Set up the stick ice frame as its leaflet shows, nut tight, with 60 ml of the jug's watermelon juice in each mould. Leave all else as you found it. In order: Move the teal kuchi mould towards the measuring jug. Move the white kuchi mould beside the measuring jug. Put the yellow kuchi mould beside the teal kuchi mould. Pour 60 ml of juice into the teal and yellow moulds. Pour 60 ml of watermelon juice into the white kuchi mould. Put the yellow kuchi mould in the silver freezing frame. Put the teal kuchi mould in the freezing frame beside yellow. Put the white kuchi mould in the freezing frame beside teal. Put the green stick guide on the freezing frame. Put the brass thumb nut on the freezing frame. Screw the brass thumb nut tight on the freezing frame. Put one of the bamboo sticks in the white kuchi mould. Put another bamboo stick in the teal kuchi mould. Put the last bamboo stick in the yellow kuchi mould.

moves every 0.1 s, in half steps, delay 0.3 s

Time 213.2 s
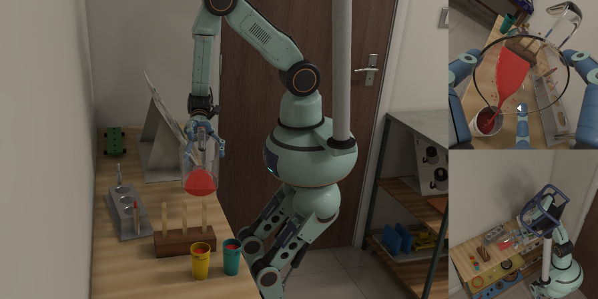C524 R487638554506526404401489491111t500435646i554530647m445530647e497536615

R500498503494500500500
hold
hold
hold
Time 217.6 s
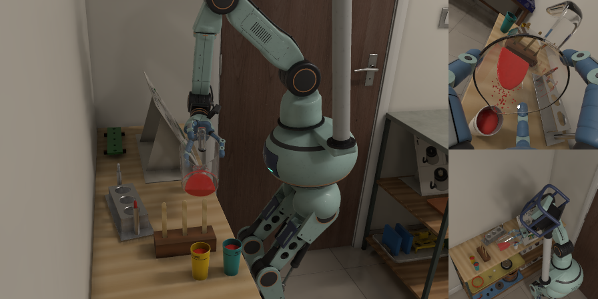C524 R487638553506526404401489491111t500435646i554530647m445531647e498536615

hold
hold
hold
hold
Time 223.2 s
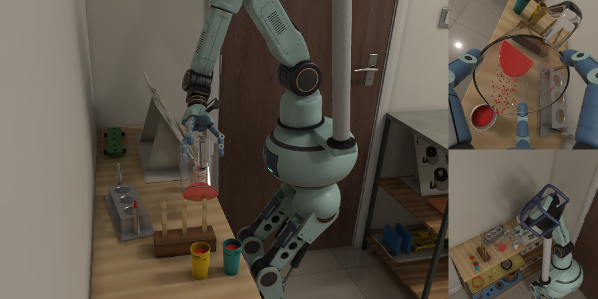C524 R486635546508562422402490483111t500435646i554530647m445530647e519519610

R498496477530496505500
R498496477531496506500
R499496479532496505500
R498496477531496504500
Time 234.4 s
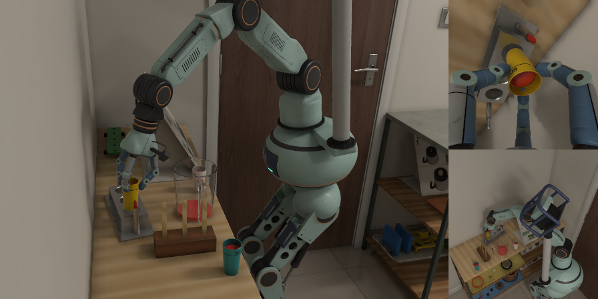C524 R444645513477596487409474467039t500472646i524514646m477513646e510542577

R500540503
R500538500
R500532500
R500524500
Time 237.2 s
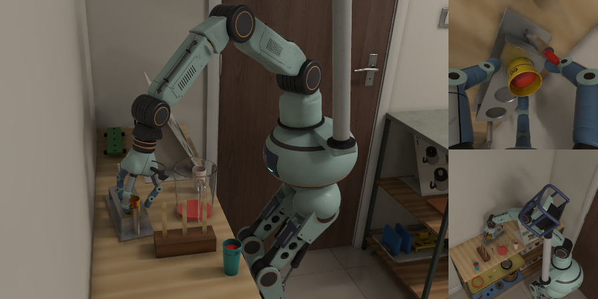C524 R444658513479597488409476467066t500459646i535520646m465520647e507549573

R509436495
R519420488499500499500
R542420474496498498500
R565430458494498497500
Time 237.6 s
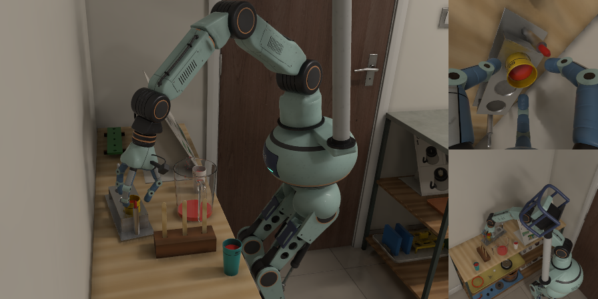C524 R445650512479597488409476467066t500459646i535520646m465520647e509545575

R578444448493500496500
R583456446493500496500
R588470444493498496500
R589482443492498497500
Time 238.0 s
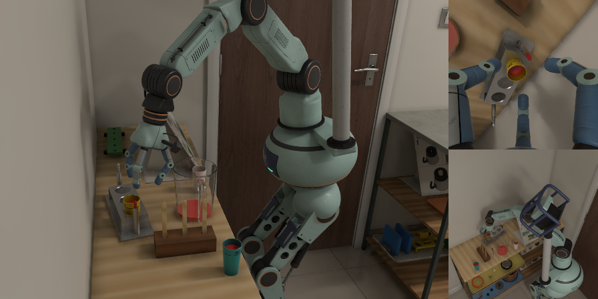C524 R459634503481597483408476468066t500459646i535520646m465520647e517536576

R591492439492500497500
R592502440493500496500
R591514441492498494500
R588522441490498496500
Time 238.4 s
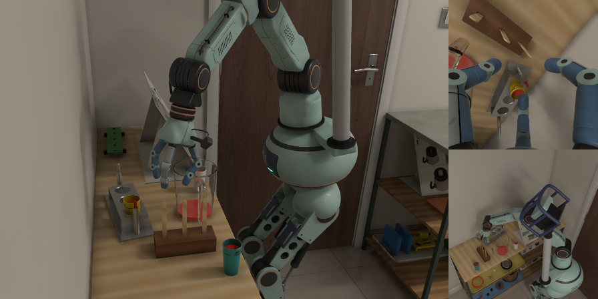C524 R479630489483596478408476469066t500459646i535520646m465520647e526533573

R583536446492500497500
R579550450492500497500
R570558455492498497500
R560558462493498496500
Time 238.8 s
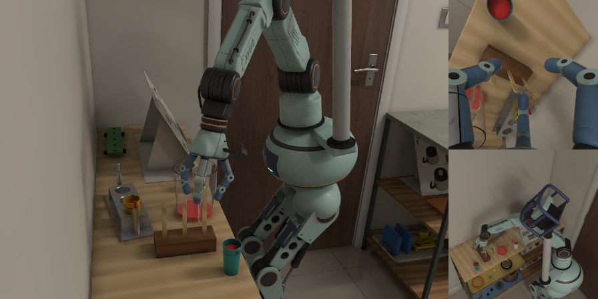C524 R495635478485595473408476469066t500459646i535520646m465520647e532534567

R545546471494498497500
R529532481496500498500
R513516490
hold
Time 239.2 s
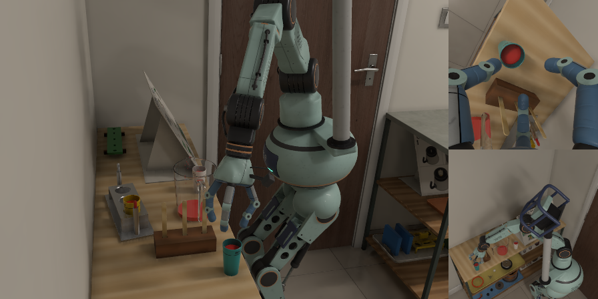C524 R509648469487594468408477470066t500459646i535520646m465520647e535540560

hold
hold
hold
R500512500t500505500i496498500m504497500
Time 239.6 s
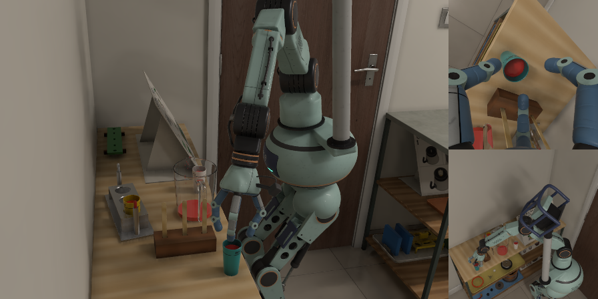C524 R510649468487594467407477470066t500459646i535520646m465520647e536541559

R500528500
R500538500t500505500i496498500m504498500
R500540500t500505500i496498500m505498500
R500536500t500505500i496498500m505498500
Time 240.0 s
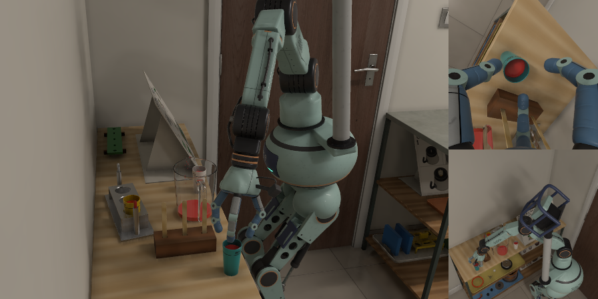C524 R510651468487594467407477470060t500462646i533519646m467519647e536542558

R500530503499500499500t500505500i496498500m504497500
R500516500t500505500i496498500m504497500
Rt500505500i496498500m504497500
Rt500504500i496498500m505498500
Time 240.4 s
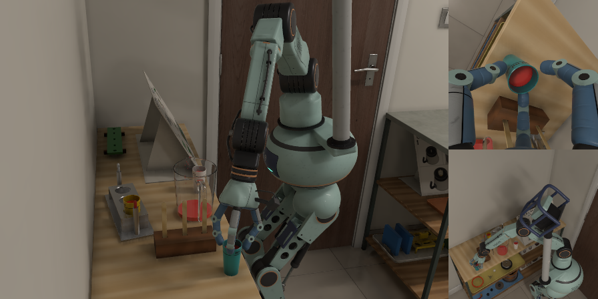C524 R510660469488594467407477470048t500469646i528516646m473516647e534546555

Rt500499500i499499500m501500500
Rt500503499i496498499m505497498
Rt500507498i492495497m508495497
Rt500510497i489494496m511493496
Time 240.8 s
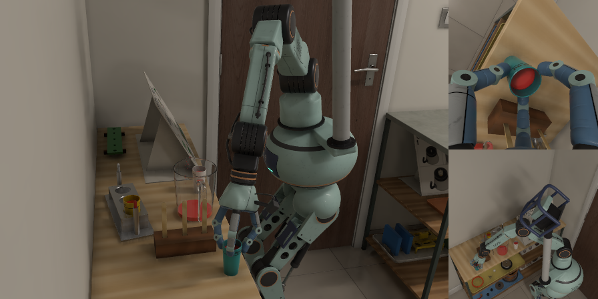C524 R510660468488594467407477470043t500472647i526515647m475515647e534547555

R500498500i489494496m511494496
R499484501t500508497
R499466501
R498446504500502500500
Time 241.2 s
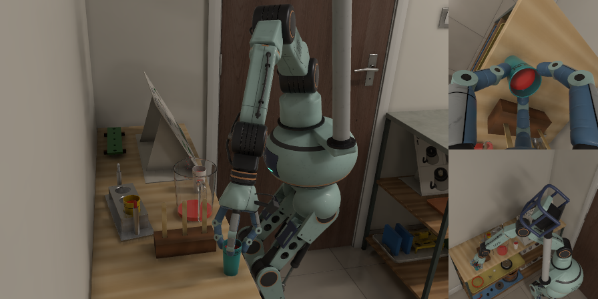C524 R510659468488594467407477470040t500473646i525514646m476514647e534547555

R496428504500506500500
R494416506500508500500
R491408508500510500500
R485406514500512500500
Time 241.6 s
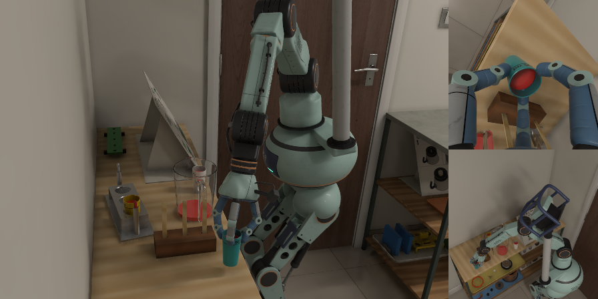C524 R509649469487593467407477472040t500473646i525514646m476514647e536541559

R477410519500512500500
R461422529500512500500
R448438538501514499500
R435460551503514500500
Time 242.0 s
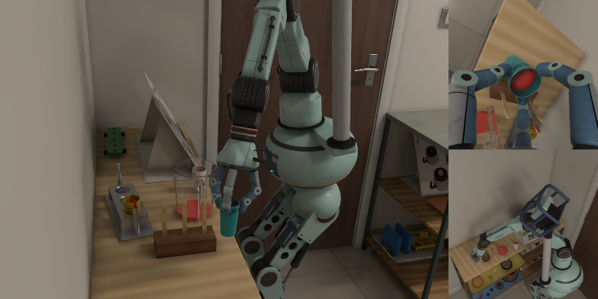C524 R506629472484593468405477480040t500473646i525514646m476514647e537532567

R428480558501512501500
R426492559500512500500
R426498559500512500500
R424500559501512501500
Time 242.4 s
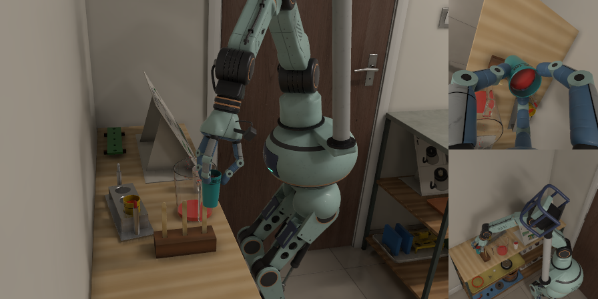C524 R491620484481593470403477490040t500473646i525514646m476514647e534526576

R424500559501510501500
R425500560500510500500
R425500560500512500500
R425500560501512501500m511493495
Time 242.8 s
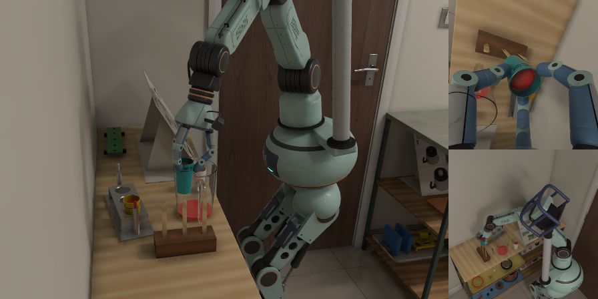C524 R475619497479593471403477498040t500473646i525514646m476514647e529525582

R424500559501512501500
R424502559500510500500
R426508559500510500500
R429522556501512501500
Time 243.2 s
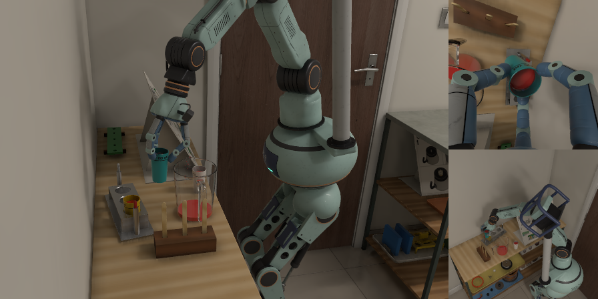C524 R460620509477593473403477505040t500473646i525514646m476513646e524524587

R435538551501514501500
R448560541500514500500
R461574532500514500500
R475574521501512501500
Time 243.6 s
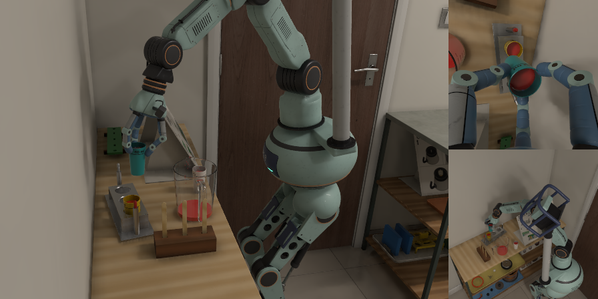C524 R444626522474594476404477515040t500473646i525514646m476513646e518527590

R486568511501508501500
R493552507500506500500
R496534504500504500500
R499518501
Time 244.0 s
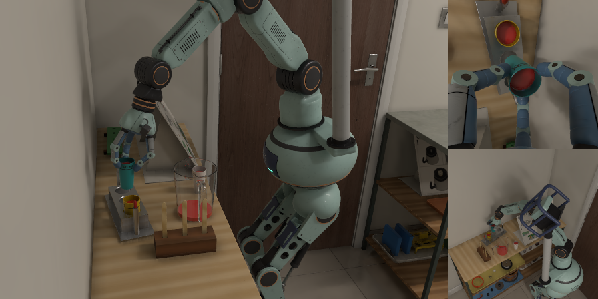C524 R439641526473594478405478522040t500473646i525514646m476513646e511533587

hold
hold
R500498500
hold
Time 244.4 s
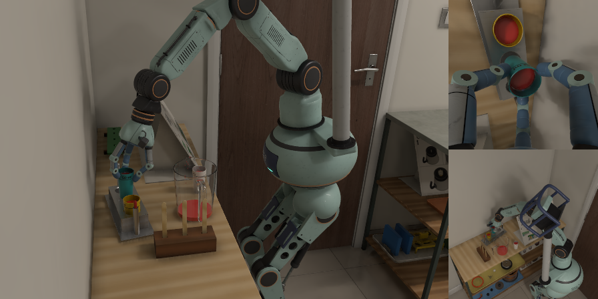C524 R438645526472594479405477523040t500473646i525514646m476513646e510536586

hold
hold
R500498500
hold
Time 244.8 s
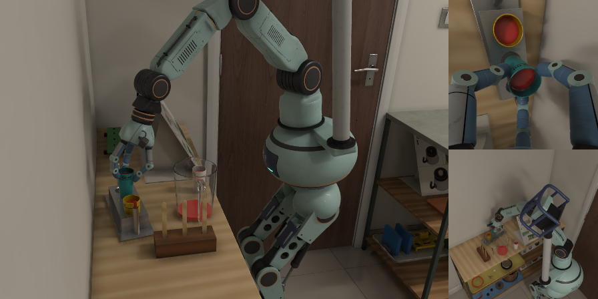C524 R438645527472594479405477523040t500473646i525514646m476513646e510536586

hold
hold
R500510500500502497500
R500522500503500494500
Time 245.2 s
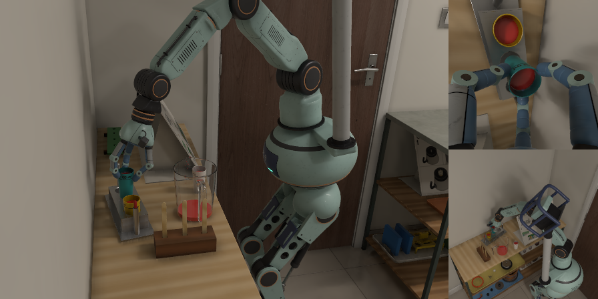C524 R438644527472594479405477523040t500473646i525514646m476513646e510535586

R499534499
R499538499501500499500
R500540500
R500538500
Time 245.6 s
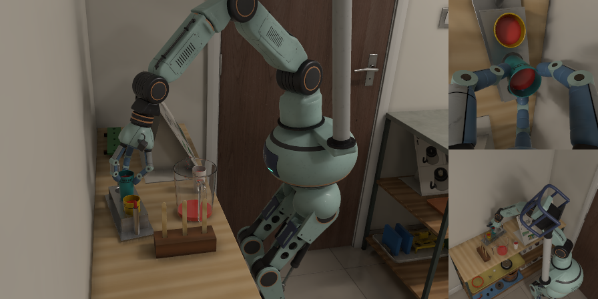C524 R438649526475595480405480523040t500473646i525514646m476513646e508538585

R500532500
R500522500i491494496m510494496
R500512500
hold
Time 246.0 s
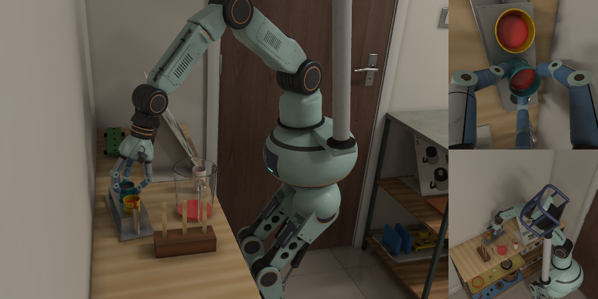C524 R438657526475595480405480523040t500473646i525514646m476513646e505542583

hold
hold
hold
hold
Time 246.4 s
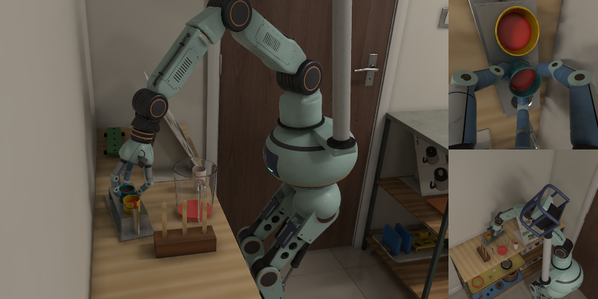C524 R438658526475595480405480523040t500473646i525514646m476513646e505543583

hold
hold
hold
hold
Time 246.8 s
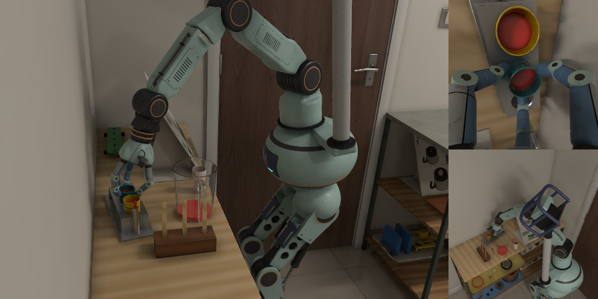C524 R438658526475595480405480523040t500473646i525514646m476513646e505543583

hold
hold
hold
Rt500505498i495497498m505496498
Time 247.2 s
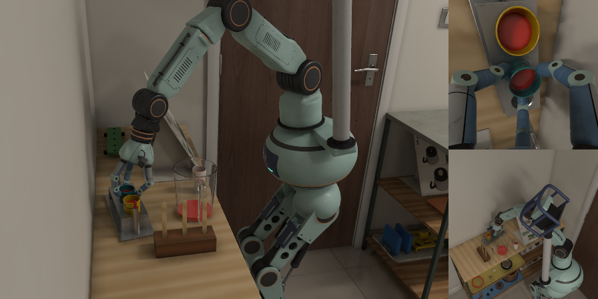C524 R438658526475595480405480523040t500473646i525514646m476513646e505543583

Rt500501500i499500500m501500500
Rt500498500i502501500m498501500
Rt500496500i503502500m497502500
Rt500490500i508504500m492504500
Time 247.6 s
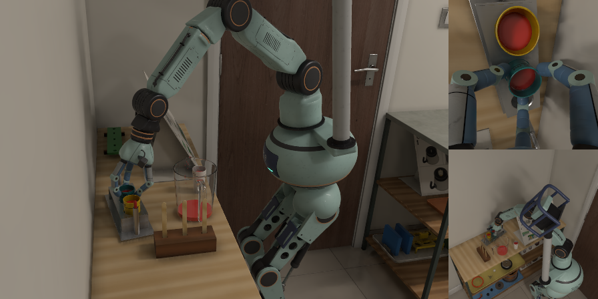C524 R438658526475595480405480523041t500472646i526514646m475514646e505543583

Rt500488500i510506500m490506500
Ri506504500
Rt500496500
hold
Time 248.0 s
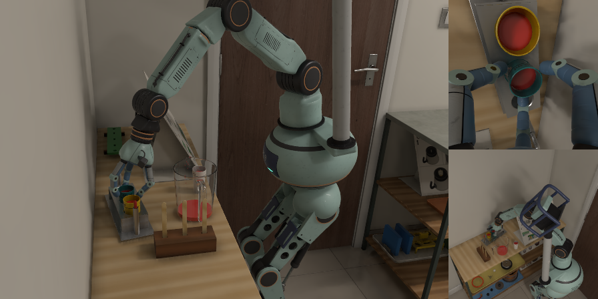C524 R438658526475595480405480523058t500463646i533518646m469518647e505543583

hold
hold
hold
R500492500
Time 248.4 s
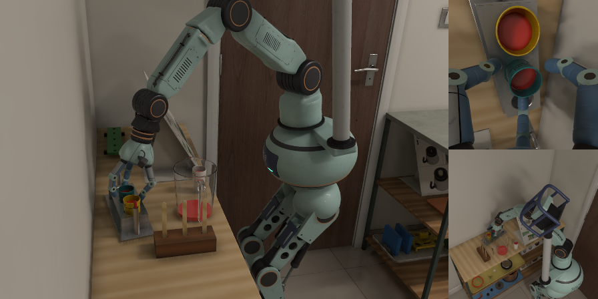C524 R438658526475595480405480523066t500459646i535520646m464521647e505543583

R500476500
R503452503
R507430504
R517416512501500499500
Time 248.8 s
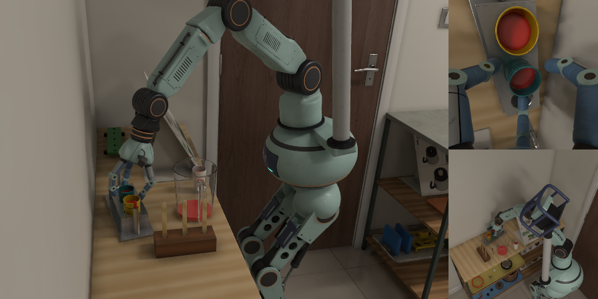C524 R438656526475595480405480523066t500459646i535520646m464521647e505542583

R532414525503500497500
R547420538502500496500
R558428547503500494500
R568442554504500496500
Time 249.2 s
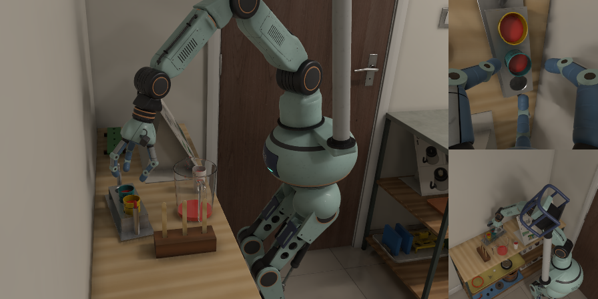C524 R443637530475595481405480523066t500459646i535520646m464521647e513532589

R575462559504500496500
R579478563504500496500
R580490564504500496500
R580500564504500496500
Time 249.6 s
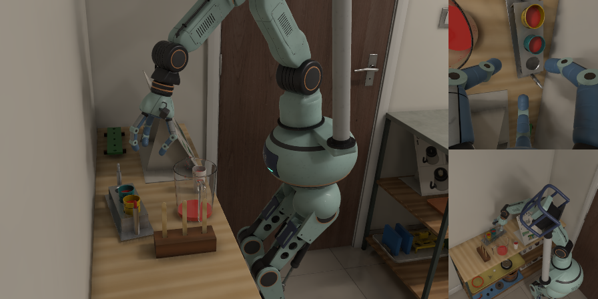C524 R458626542478596482404482523066t500459646i535520646m464521647e525519599

R580512564503502494500
R576530560504502493500
R567554553506500494500
R551572540504500496500
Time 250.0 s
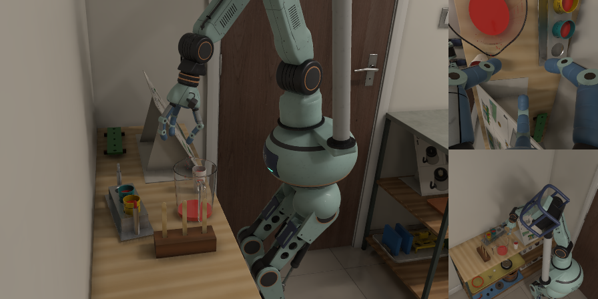C524 R476627555480597484404484523066t500459646i535520646m464521647e537511609

R531580523504500496500
R515572513
R508556506503500497500
R506534503
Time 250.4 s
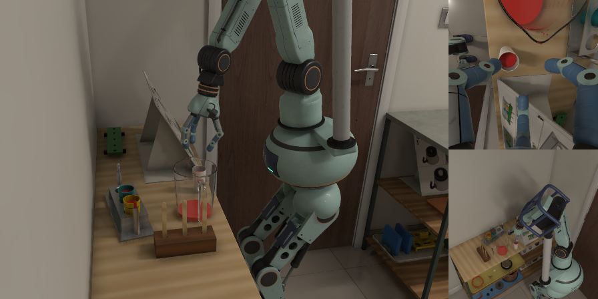C524 R486642563483598487404486522066t500459646i535520646m464521647e536511609

hold
R501502501
hold
hold
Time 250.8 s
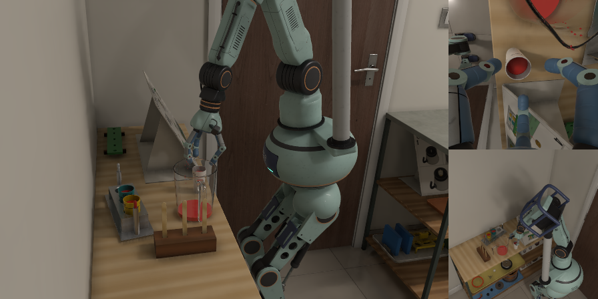C524 R487648563484598488404486522066t500459646i535520646m464521647e531514605

R499514499t500505500i496498500m504498500
R499528499
R500536500t500505500m504497500
R499538501t500505500i497498500m504497500
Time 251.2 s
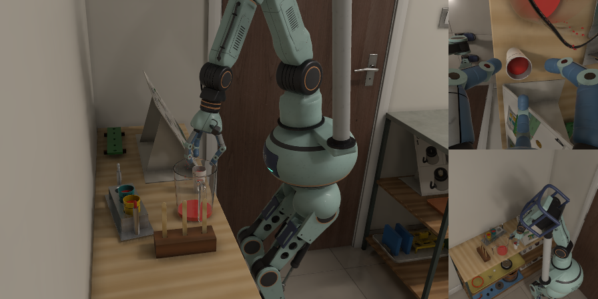C524 R487650563484598488404486522062t500462646i534520646m466520647e530515604

R499536501t500505500i497498500m504497500
R500528500499498499500t500505500i497498500m504498500
R500516500t500505500i497498500m504498500
R500506500500500500500t500505500i497498500m504498500
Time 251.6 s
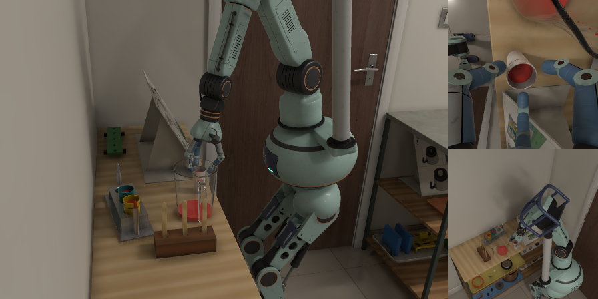C524 R486658564484598488403487522051t500468646i530517646m470517647e525519600

Rt500505500i497498501m504498500
Rt500505500i497498501m504498500
Rt500499500i496498500m504498500
Rt500501500i499499500m501499500
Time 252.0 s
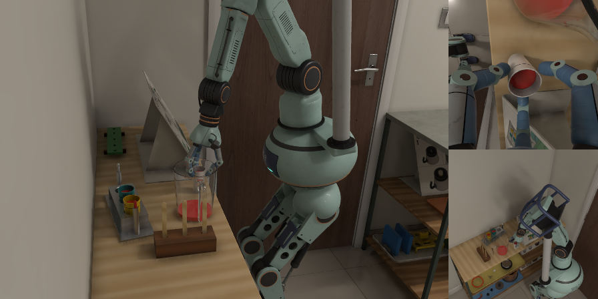C524 R487659564484598488403487522042t500473647i527515647m474515647e523520599

Rt500505498i495497498m505497498
R500498500t500509497i491495496m509495496
R500484500t500510496i488494495m512493495
R500468500t500508497i491495497m510494496
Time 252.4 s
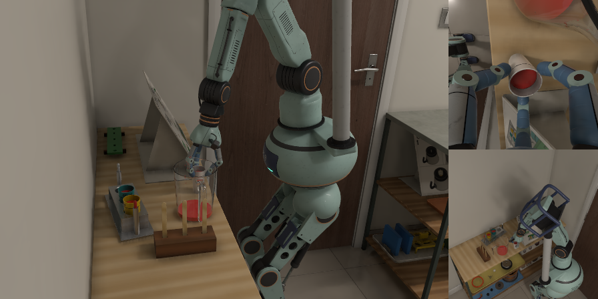C524 R487659564484598488403487522041t500474647i526514647m475514647e524520599

R499452499500502500500t500506498i493496498m508496497
R494438497500504500500m508495497
R486424494500508500500t500507498i491495497m509494497
R476420489500510500500t500508497i490495496m510494496
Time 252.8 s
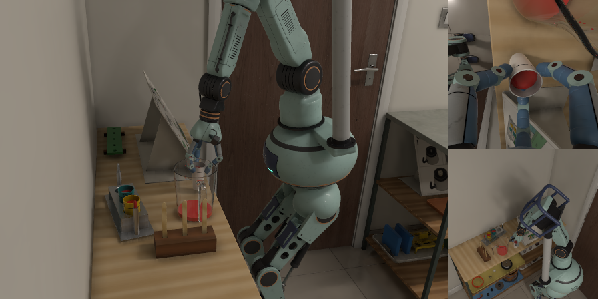C524 R486652563484598488404487523039t500475646i525514646m476514646e528516602

R454436480500512500500t500509497i489494496m511494496
R434456471500512500500
R422476464500512500500
R417490463500510500500
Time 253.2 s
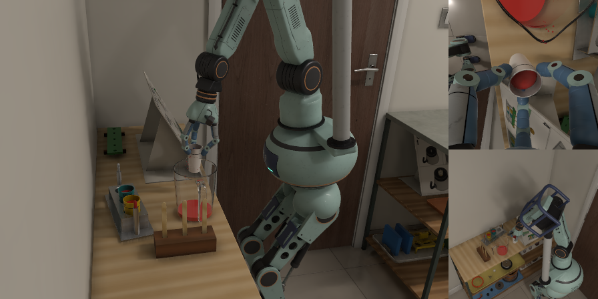C524 R481638561483598489405487529039t500475646i524514646m476514646e535512608

R419498464500510500500
R417502463500510500500
R417506463499510501500
R417512463500510503500
